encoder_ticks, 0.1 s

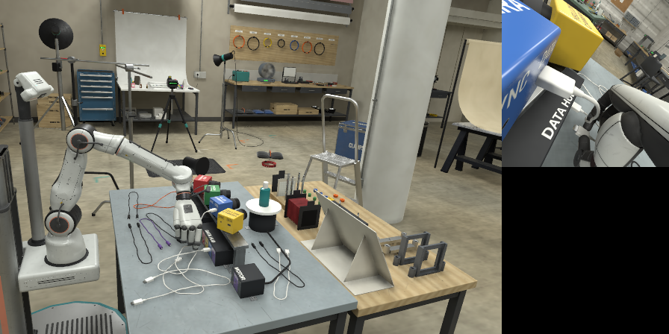R joints 13 9 109 -64 73 80, 542 -249 29, 0 -3 -100, -3 -100 3, 2, tips 24 50 155, 25 82 157, 9 63 89, -14 61 80, -31 59 72. Torso joints 309. Base. Camera 190 -1573 836, 38 87 -31, 92 -38 8
2195,2150,3286,1315,2874,2964,2,24,50,155,25,82,157,9,63,89,-14,61,80,-31,59,72,309,0,0,2048

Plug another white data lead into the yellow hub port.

2188,2180,3249,1309,2894,2952,0,28,76,140,31,56,141,9,63,90,-14,61,80,-31,59,73,309,0,0,2048
